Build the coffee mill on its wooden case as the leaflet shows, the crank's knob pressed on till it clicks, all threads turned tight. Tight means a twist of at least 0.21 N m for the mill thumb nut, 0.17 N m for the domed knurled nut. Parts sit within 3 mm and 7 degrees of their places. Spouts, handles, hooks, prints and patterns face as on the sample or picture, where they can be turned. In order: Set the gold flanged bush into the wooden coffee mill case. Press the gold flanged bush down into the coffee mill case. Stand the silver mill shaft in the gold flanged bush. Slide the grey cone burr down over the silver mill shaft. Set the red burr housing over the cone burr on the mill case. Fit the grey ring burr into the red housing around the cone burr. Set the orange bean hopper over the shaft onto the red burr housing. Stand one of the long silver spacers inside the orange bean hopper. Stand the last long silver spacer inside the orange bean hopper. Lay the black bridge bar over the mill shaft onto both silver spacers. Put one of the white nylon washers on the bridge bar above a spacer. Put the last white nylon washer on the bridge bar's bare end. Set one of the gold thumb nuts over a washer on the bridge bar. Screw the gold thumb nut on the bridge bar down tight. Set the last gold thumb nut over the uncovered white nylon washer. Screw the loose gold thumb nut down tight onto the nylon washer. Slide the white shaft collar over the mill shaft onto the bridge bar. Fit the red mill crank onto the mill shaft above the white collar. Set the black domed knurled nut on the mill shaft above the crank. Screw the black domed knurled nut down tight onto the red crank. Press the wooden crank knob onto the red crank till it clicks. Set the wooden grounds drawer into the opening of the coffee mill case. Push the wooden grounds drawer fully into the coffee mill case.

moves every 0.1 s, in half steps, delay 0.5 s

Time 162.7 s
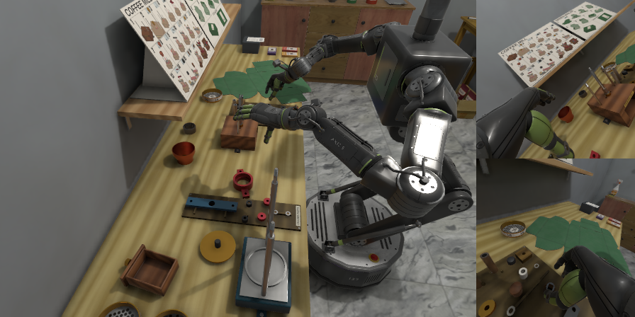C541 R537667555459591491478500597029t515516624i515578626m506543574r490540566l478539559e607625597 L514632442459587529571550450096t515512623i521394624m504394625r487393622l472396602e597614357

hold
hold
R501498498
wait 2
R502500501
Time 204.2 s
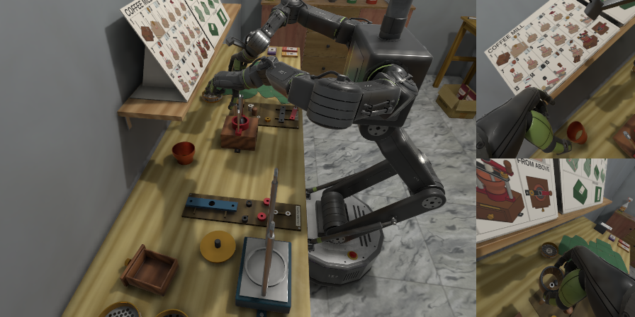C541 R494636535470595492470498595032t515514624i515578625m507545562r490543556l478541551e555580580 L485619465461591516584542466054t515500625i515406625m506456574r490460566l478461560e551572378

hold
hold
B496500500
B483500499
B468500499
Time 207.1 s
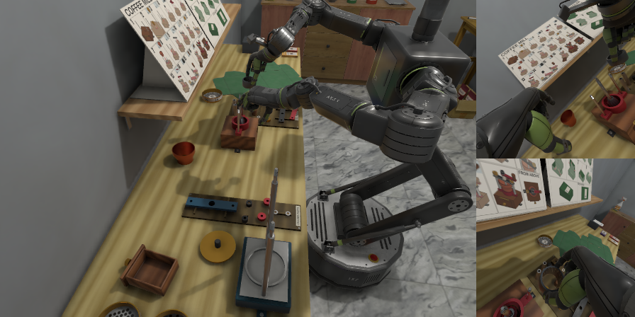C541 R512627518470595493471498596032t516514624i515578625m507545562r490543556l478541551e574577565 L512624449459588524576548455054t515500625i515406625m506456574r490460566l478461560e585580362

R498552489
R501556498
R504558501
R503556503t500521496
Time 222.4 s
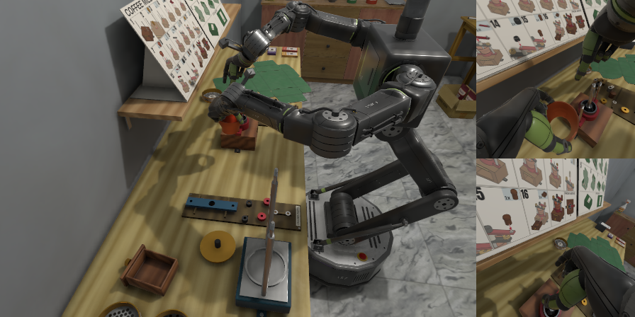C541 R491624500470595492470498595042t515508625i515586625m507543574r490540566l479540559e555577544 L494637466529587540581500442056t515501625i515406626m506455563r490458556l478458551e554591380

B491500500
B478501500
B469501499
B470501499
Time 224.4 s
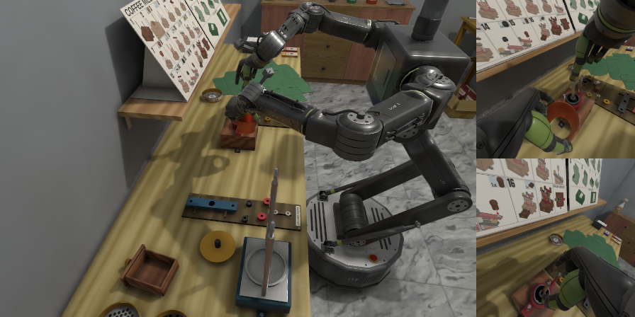C541 R503625498470595492469498595042t515508625i515586625m507543574r490540566l479540559e568577542 L508635464531586540580500439056t516501625i514406626m506455563r490457556l478458551e567591377

R521500540512466509500 L487442581e471464572
R524500539512468509500 L488446579e475472574
R524500539512468509500e534490564 L490472567t499486501e480486565
R521500540512466509500 L495502549
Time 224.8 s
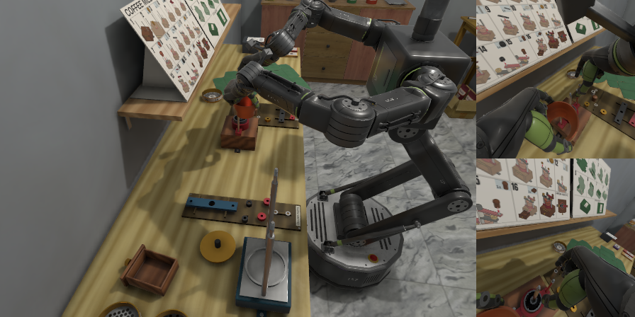C541 R506625505467594493452490587042t515508625i515586625m507543574r490540566l479540559e570576553 L506623475531586540579500439056t516501625i514406626m506455563r490457556l478458551e563587383

R520500539514466509500 L497532526
R520500539512468509500 L500552506
R520500539512468507500 L503558499
R521500540512466509500 L503556497
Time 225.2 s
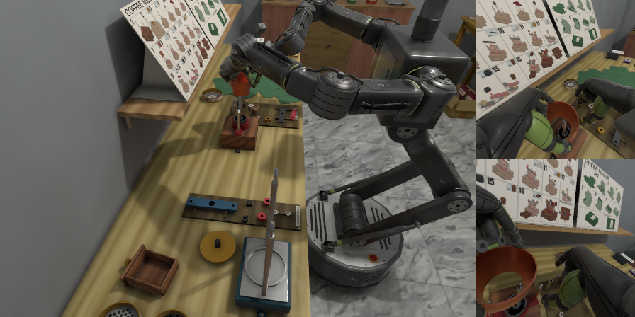C541 R511626514463593492432479570042t515508625i515586625m507543574r490540566l479540559e576574568 L503612492531586540579500439056t516501625i514406626m506455563r490457556l478458551e557579399

R521500540512466509500e561504561 L503556497
R521500540512468509500 L503554499
R521498540514468509500 L503554499e496524505
R521500540514468509500 L503552499
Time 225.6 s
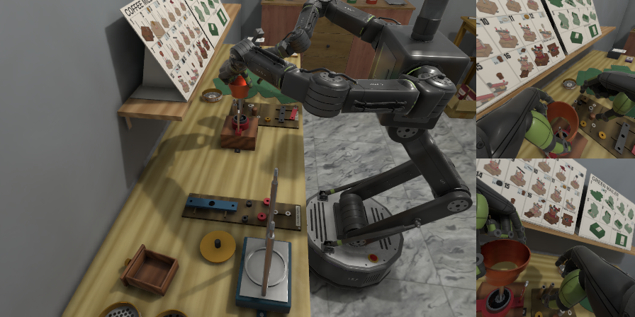C541 R515626523460591491418469549042t515508625i515586625m507543574r490540566l479540559e585574582 L502621497531586540579500439056t515501625i514406626m506455563r490457556l478458551e555582405

R520500539512466509500 L503546499
R520502539512466507500 L503536499
R521500540512466507500 L503518499
R521500540512468509500
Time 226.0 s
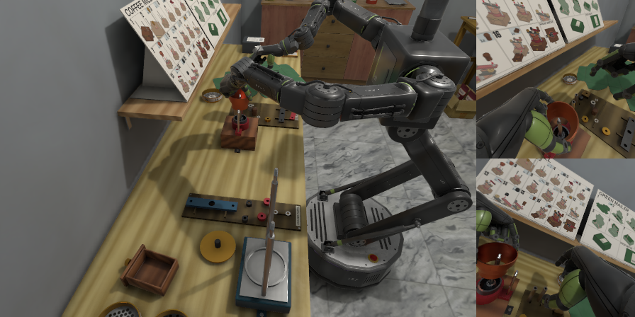C541 R519627532457590489411460523042t515508625i515586625m507543574r490540566l479540559e598575595 L502633497531586540579500439056t515501625i514406626m506455563r490457556l478458551e554589404

R520504537512468509500
R517510534511470506500
R511518521507480505500
R505528508506490502500
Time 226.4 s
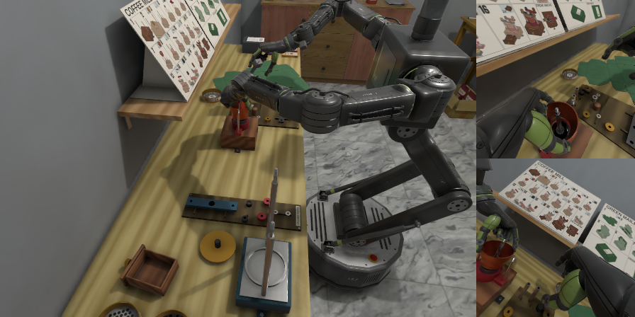C541 R523628541455588486411454495042t515508625i515586625m507543574r490540566l479540559e614580606 L502643497531586540579500439056t515501625i514406626m506455563r490457556l478458551e554594404

R504522501
R503504499500500500500
hold
hold
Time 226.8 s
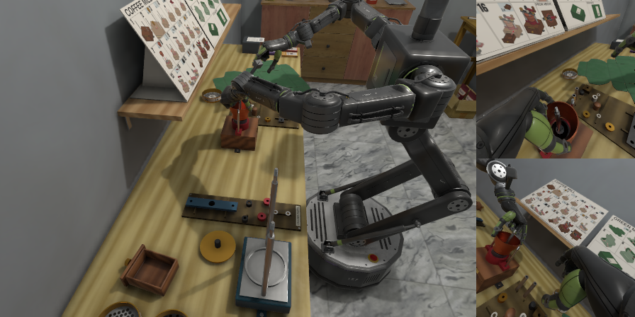C541 R527629549453587482418450472042t515508625i515586625m507543574r490540566l479540559e627583611 L502643497531587540580500439056t515501625i514406626m506455563r490457556l478458551e554594404

hold
R501498498 Lt502486501
L500498496
L500500494
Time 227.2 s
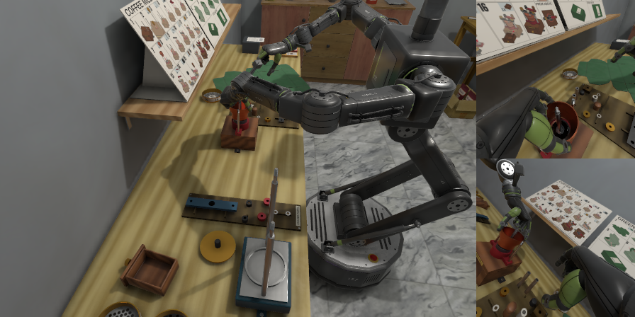C541 R527633550454587482419450469042t515508625i515586625m507543574r490540566l479540559e628585611 L502643497531586540580500439056t515501625i514406626m506455563r490457556l478458551e554594404

hold
hold
hold
hold
L503500499500502500500
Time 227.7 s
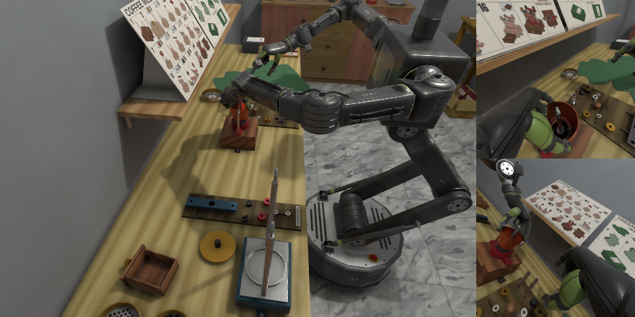C541 R527633550454587482419450469042t515508625i515586625m507543574r490540566l479540559e628585611 L502644497531587540580500439056t516501625i514406626m506455563r490457556l478458551e554594404

L504504501
L504508500
L503508499t499486501
L501506496
L501506498
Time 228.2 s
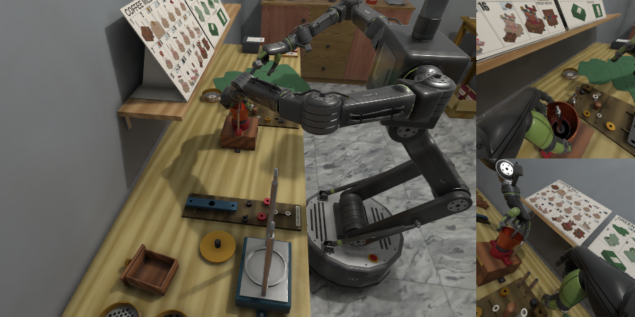C541 R527633550454587482419450469042t515508625i515586625m507543574r490540566l479540559e628585611 L502644497531587540579500439056t516501625i514406626m506455563r490457556l478458551e554595404

L501506498
L503506499
L501506496
L501506496
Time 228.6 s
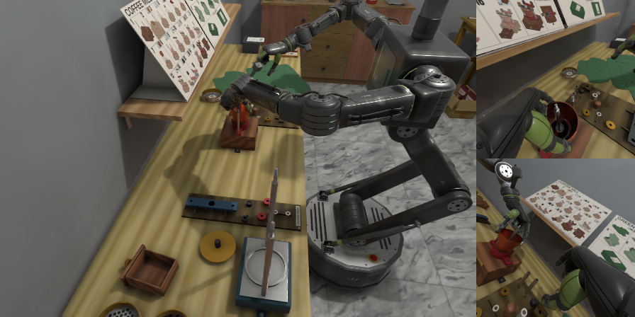C541 R527633550454587482419450469042t515508625i515586625m507543574r490540566l479540559e628585611 L502646497531587539579500439056t515501625i514406626m506455563r490457556l478458551e554596404

Lt501486501
hold
hold
Ri501500500
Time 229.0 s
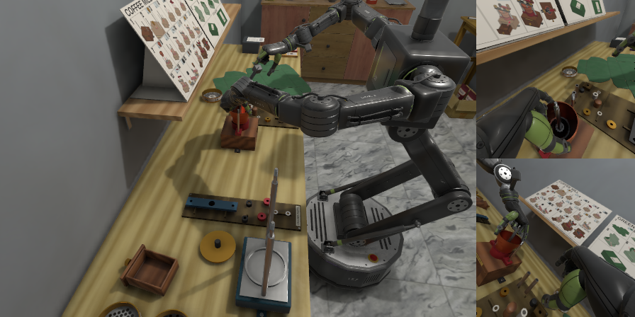C541 R527633550454587482419450469042t515508625i515586625m507543574r490540566l479540559e628585611 L502648497531587539579500439056t514501625i514406626m506455563r490457556l478458551e554597405

Rt500497500i502505501m499501508
Rt500490500i505512500m498506527
Rt500484499i506515499m499532545
Rt500484498i506512499m498554539
Ri504508498m500548521
Ri502504499m503530503
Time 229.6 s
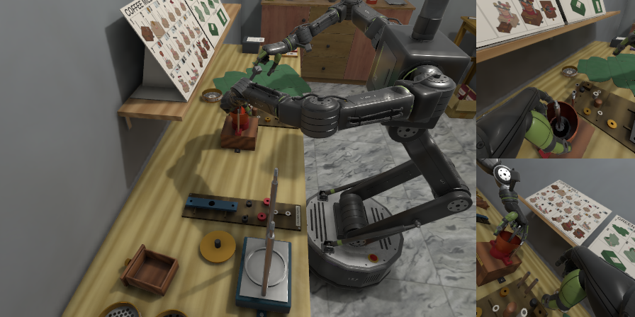C541 R527633550454587482419450469042t515508625i515586626m507543574r490540566l479540559e628585611 L502649497531587540579500439056t515501625i515406626m506455563r490457556l478458551e554598405

Rm502515500
hold
hold
R487506489502502494500t500517501i500484501m500489499 L503500499t500493501i500507501
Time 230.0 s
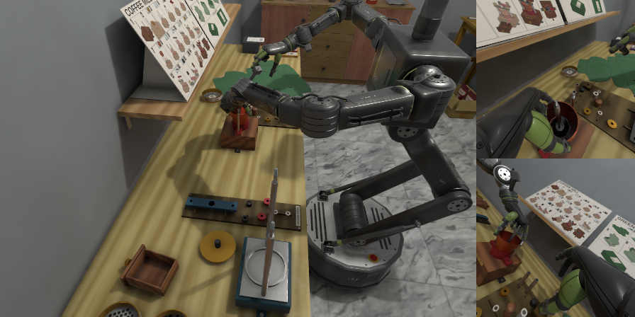C541 R527633550454587482419450469080t515492624i521602625m503573621r490540566l479540559e628585611 L502649497531587539579500439056t515501625i515406626m506455563r490457556l478458551e554598405

R471514481503506486500 L503496499t499500500i500501500
R455524471506510479500t500514501i500488500m500489500 L501478498t500502500i500498500
R444530467505512474500t500513500i500489500m500487500 L501452498t500504500i500496500e499470497
R439534463507514470500t500514500i500487500m500488500e399470445 L501422498t501505500i500494500m500501503r500501502l500501501e499454497
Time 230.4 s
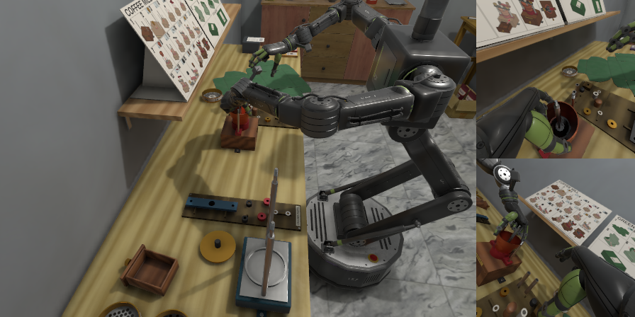C541 R527633550454587482419450469096t515488623i523606624m506606626r490540566l479540559e628585611 L502649497531587539579500439056t515501625i515406626m506455563r490457556l478458551e554598405

R439534464509514471500t500513500i500488500m500488500e401486438 L504410495499500502500m500501507r500500504l501502505
R439538463507512469500t500510500i500488500m500488500e404494430 L508412479499498508500m500502507r500501504l500501504
R439538463507512469500t500508500i500490500m500488500e406492419 L513424460499496515500m500500506r500503504l501502504
R443538464508512473500t500502500i500495500m500490500 L518458434496494522500m500500505r500503504l500501504
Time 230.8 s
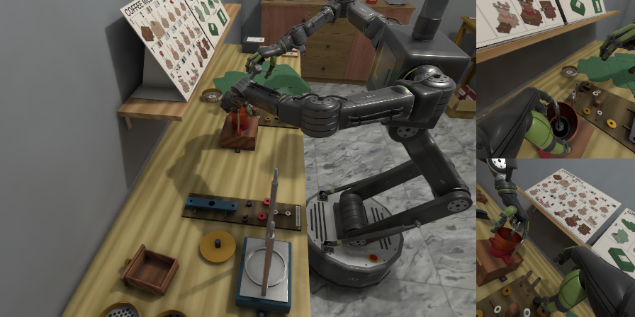C541 R521637547462591486413459472073t515504624i523590625m506595625r490540566l479540559e617581607 L502647497531587539579499439058t514503625i515404625m506455563r490457556l478458551e554597405

R450540467506512477500t500503500i500497500m500495500 L521488414495494530500r500501505l501501504
R470538478504508484500t500501500m501500500 L524500406496494535500
R488532491t501509498i500495499m500497499r500500499l500500499 L528502408496492535500
R500518500500502500500t500503499i500498499m500498499r500501500l500499500 L528504412495492532500
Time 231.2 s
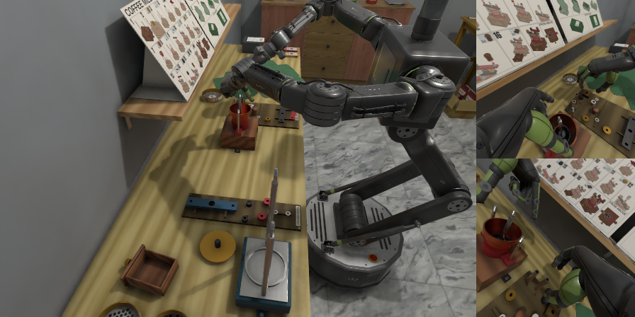C541 R508645540483598494404482480042t515520624i523575625m506579625r490540566l479540559e595576594 L502630496528588539579502439066t515508624i515398625m506457569r490458560l478460554e555586402

Rt501508498i500496499m500495499r500501498l500500499 L527504414495492532500e564508425
Rt500497501i500503501m500500501r500500501l500500501 L526504414494492534500
L526504414494494534500
L522508417495494532500
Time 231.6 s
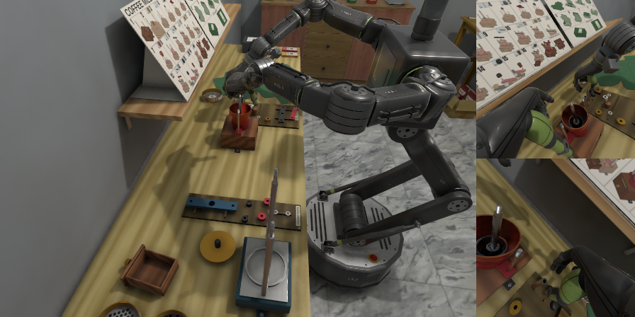C541 R497654533500600500401500487030t515524625i523569625m506570625r490540566l479540559e581578578 L505625478506592537580517443065t515508624i515398625m506457574r490460565l479461559e564580383

Rm500501500 L521514425496494528500
L515522452498496518500
L508528479497498508500
L501520496
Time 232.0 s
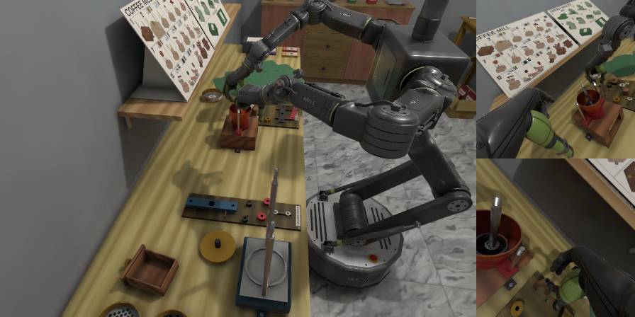C541 R497657533500600500401500488021t516530623i523565625m506566625r490541565l479539559e580580577 L510626458480592533577536448065t515508624i515398625m506457574r490460566l479461559e579583366

L499506502499500502500
L501498503
hold
hold
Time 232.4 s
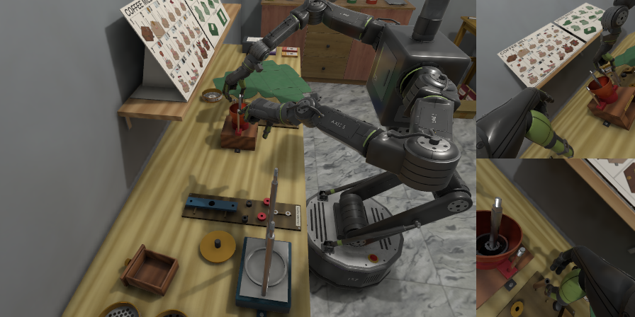C541 R497657533500600500401500488027t515526624i523568626m506568625r490540566l478539560e580580577 L513629442460587530571549450066t515508624i515399625m506457574r490460566l479461559e594591355

hold
L501498503
L502498505
hold
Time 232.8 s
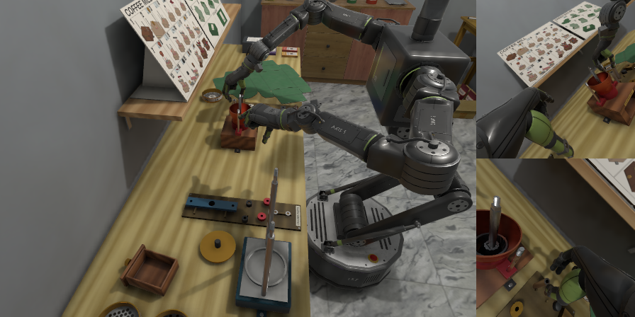C541 R497657533500600500401500488027t515526624i523568626m506568625r490540566l478539560e580580577 L513632442459587529570550450066t515508624i515399625m506457574r490460566l479461559e594592354

hold
hold
R505516504
R506534507
R504538506e498534506
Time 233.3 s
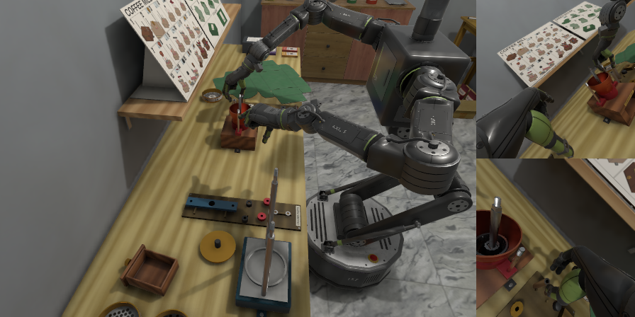C541 R497657533500600500401500488027t515526624i523568626m506568625r490540566l478539560e580580577 L513632442459587529570550450066t515508624i515399625m506457574r490460566l479461559e594592355

R503532503
R501518503
R502504501
hold
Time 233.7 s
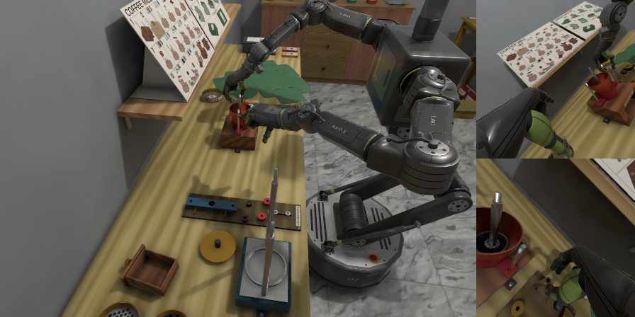C541 R497660533500600500401500488027t515526624i523568626m506568625r490540566l478539560e580580577 L513632442459587529570550450066t515508624i515399625m506457574r490460566l479461559e594592355

Rt500505500i500494500m500495500
hold
Rt500505500i500494500m500495500
Rt500504500i500494500m500495500
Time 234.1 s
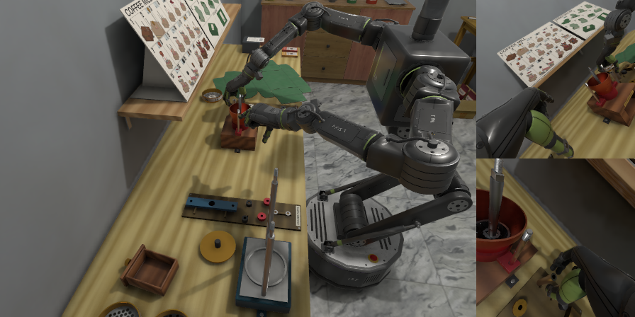C541 R497666534500600500401500488027t515526624i523568626m506568625r490540566l478539560e579586578 L513632442459587529570550450066t515508624i515399625m506457574r490460566l479461559e594592355

Rt500504500i500494500m500495500
Rt499504500i500494500m500495500
Rt500504500i500497500m500495500
Rt500499500i500499499m500495500
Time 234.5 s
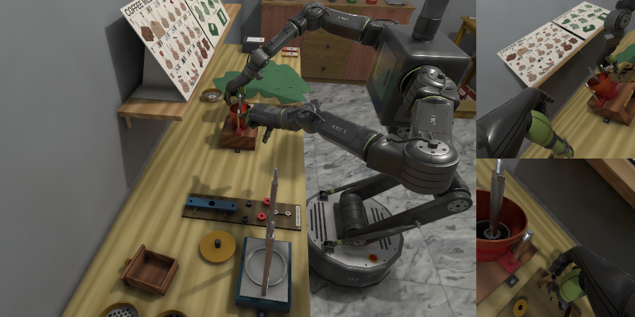C541 R498665534500600500401500488018t515530624i523563626m506564625r490540566l478539560e579586578 L513632442459587529570550450066t515508624i515399625m506457574r490460566l479461559e594592355

Rt501506498i499495498m500498498r500500499l500500499
Rt501513495i499492497m500496497r500500497l501500497
Rt501515495i499493498
Rt501513496r500500497l501501497
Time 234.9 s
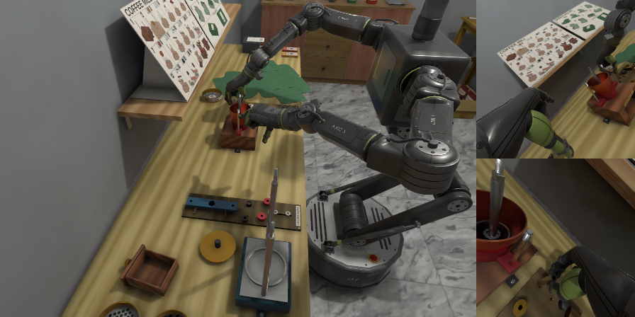C541 R498665534500600500401500488009t515533625i524557626m506558626r490540566l478539560e579586578 L513632442459587529570550450066t515508624i515399625m506457574r490460566l479461559e594592355

Rm499495498r500500497
Rt501511497r500500497l500500498
Rr500500497l500500498
R502494501
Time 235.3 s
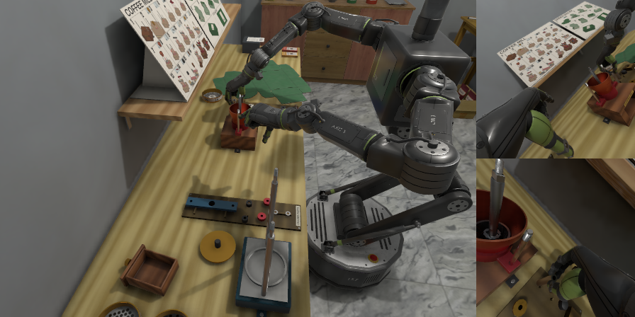C541 R498665534500600500401500488007t515535624i524556625m506557625r490540564l479539558e579586578 L513632442459587529570550450066t515508624i515399625m506457574r490460566l479461559e594592355

R502478501t501512496i498493497r500501497l500501498
R504456500m500494497l500501498
R514432490t502513496r500501498l500501498
R524418481r500501498l500501498
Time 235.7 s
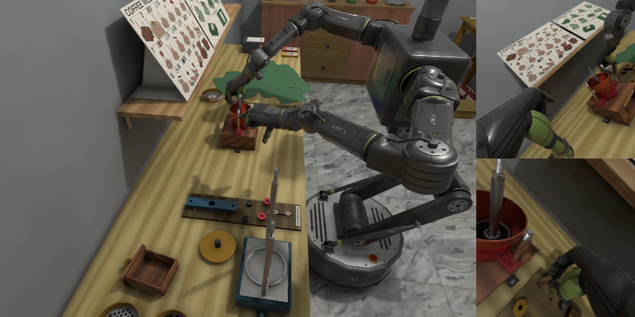C541 R498665533500600500401500488006t515535624i524556626m506557625r490540561l479540555e579586578 L513632442459587529570550450066t515508624i515399625m506457574r490460566l479461559e594592355

R533410469t502515495i498492497m500494497e516448504
R538410465t502516494i498491497m500493497r499501499e517444500
R541410464r499502499e518446498
R542410462e520450499
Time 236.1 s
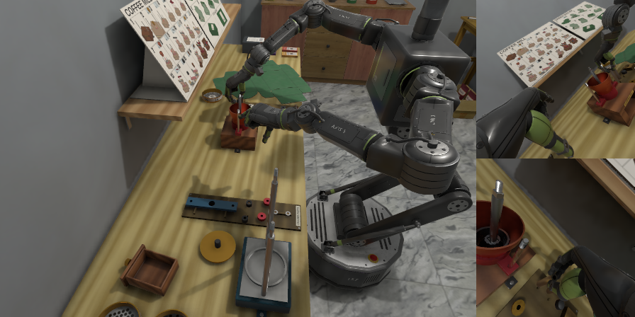C541 R498659533500600500401500488006t515535624i524556625m505557625r490541558l478541552e580584579 L513632442459587529570550450066t515508624i515399625m506457574r490460566l479461559e594592355

R540410461e517452494
R538412461e515454488
R529418449e506456477
R517426436e494460459
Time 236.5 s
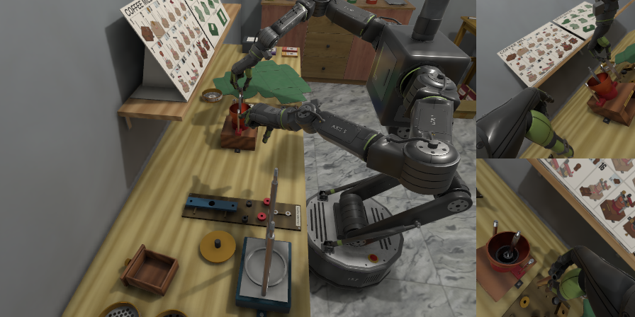C541 R505640526500600500401500488006t515536624i523556626m506557625r490542556l478542551e584573580 L513632442459587529570550450066t515508624i515399625m506457574r490460566l479461559e594592355

R494444423e475472440
R474464414e464486425
R460484411e457498414
R455498415e458510412
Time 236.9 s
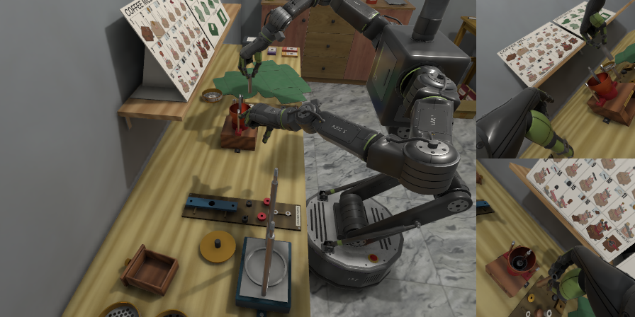C541 R513621517500600500401500488006t515536624i524556626m506557625r490543556l478542551e588562579 L513632442459587529570550450066t515508624i515399625m506457574r490460566l479461559e594592355

R459518427e461522422
R468538443e467530439
R480544467e478528462
R493538489e488520485
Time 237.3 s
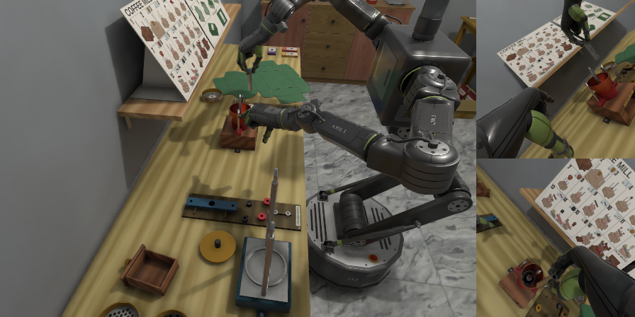C541 R511611499500600500401500488006t515536624i524556626m506557625r490543556l478542551e583555566 L513632442459587529570550450066t515508624i515399625m506457574r490460566l479461559e594592355

R502520501
hold
hold
Rt501514495i498489496m500492496
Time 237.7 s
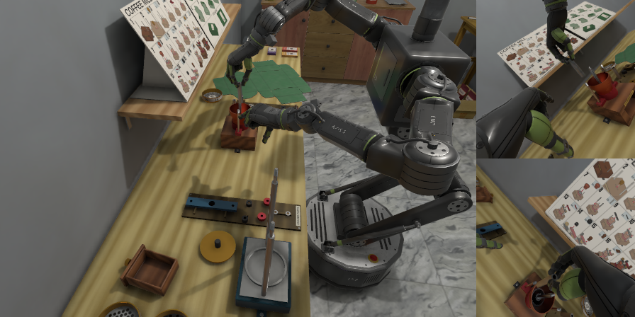C541 R502616484500600500401500488006t515536624i524556626m506557625r490543556l478542551e575559549 L513632442459587529571550450066t515508624i515399625m506457574r490460566l479461559e594592355

R501498503
R500502506499500504500
R498506510496498505500
hold
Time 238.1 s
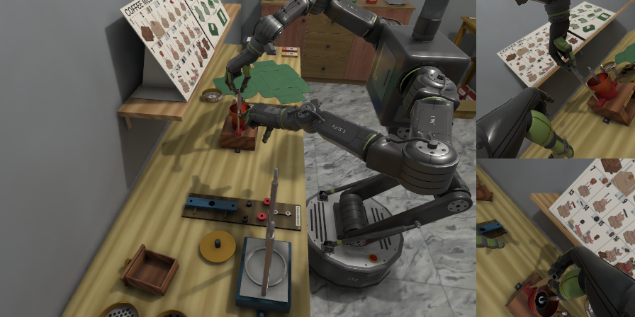C541 R501620483500600500401500488006t515536624i524556626m506557625r490543556l478542551e574562547 L513632442459587529570550450066t515508624i515399625m506457574r490460566l479461559e594592355

R500498504499500502500
hold
hold
R504498501
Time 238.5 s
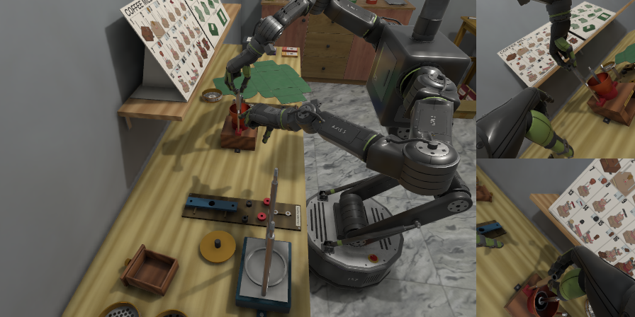C541 R501621484498600500401498488006t515536624i524555626m506557625r490543556l478542551e574562548 L513632442459587529570550450066t515508624i515399625m506457574r490460566l479461559e594592355

R504498501
R504498501501502498500
R504502501
R503504499
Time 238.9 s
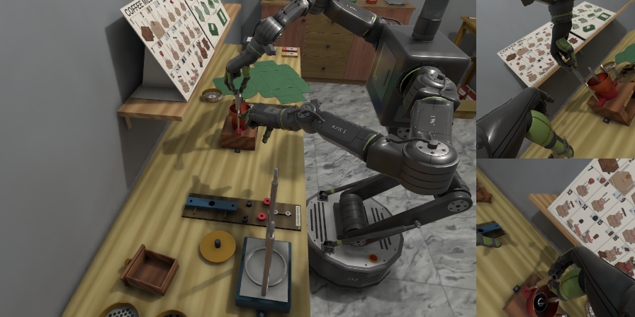C541 R500622484497600499401497487006t515536624i524555626m506557625r490543556l478542551e574562549 L513632442459587529570550450066t515508624i515399625m506457574r490460566l479461559e594592355

R502506501
R501504503
R503502503
hold
hold
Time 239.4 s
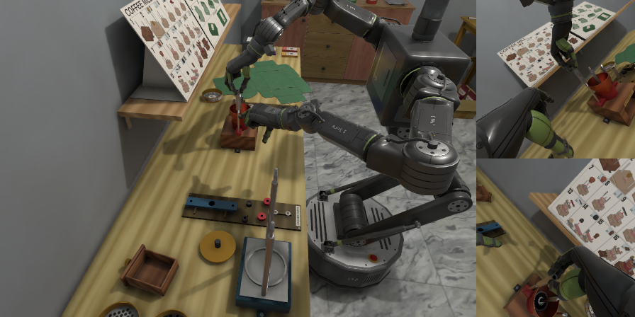C541 R501622484498600499401498488006t515536624i524555626m506557625r490543556l478542551e574562549 L513632442459587529570550450066t515508624i515399625m506457574r490460566l479461559e594592355

hold
R502518501
R504540501
R504550501e491518495
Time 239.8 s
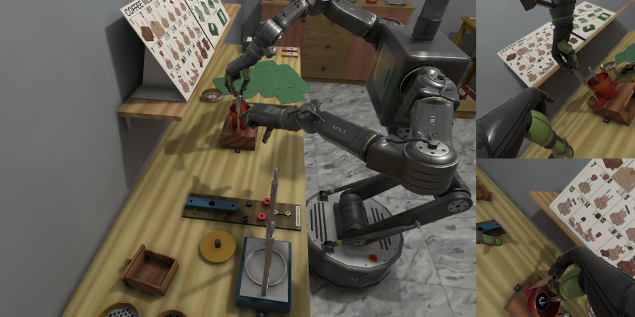C541 R501624484498600499401498488006t515536624i524555626m506557625r490543556l478542551e573563549 L513632442459587529570550450066t515508624i515399625m506457574r490460566l479461559e594592355

R504552501
R504554500
R504554501
R504546501
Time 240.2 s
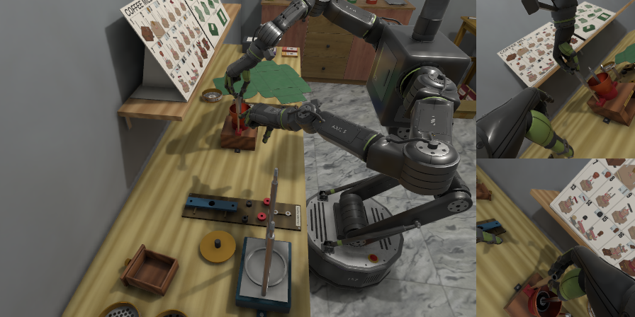C541 R501627484498600499401498488006t515536624i524555626m506557625r490543556l478542551e573564549 L513632442459587529570550450066t515508624i515399625m506457574r490460566l479461559e594592355

R504536501
R503526503e493526502
R503514503t502512496i498493497m500495497e492526504
R501504503t501504499i499498499m500498499
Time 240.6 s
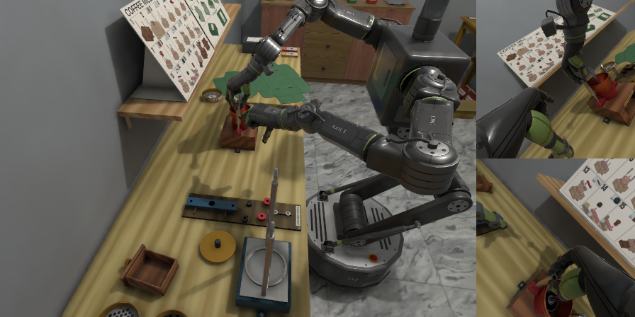C541 R501639484498600499401498488006t515535624i524555625m506557625r490543556l478542551e571568548 L513632442459587529570550450066t515508624i515399625m506457574r490460566l479461559e594592355

Rt500499500i500501500m500501500
R504498501t500497500i500503500m500503500
Rt500495500i500505500m500505500
Rt500493500i500510500m500508500r500498504l500498504
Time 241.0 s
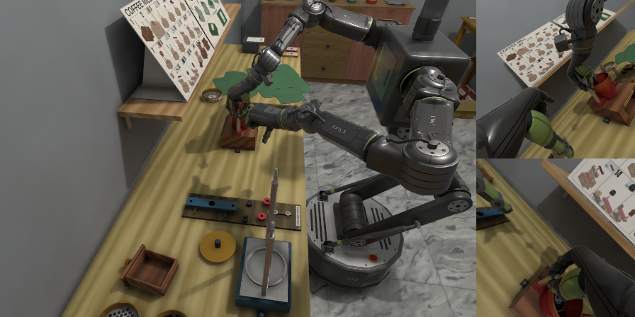C541 R501647484498600499401498488006t515535624i524555625m506557625r490543556l478542551e569574548 L513632442459587529570550450066t515508624i515399625m506457574r490460566l479461559e594592355

Rt500496500i500508500l500499503
Ri500504500m500503500r500498507l501498505
Rr500500504l501500503
Rr500500504l500500503
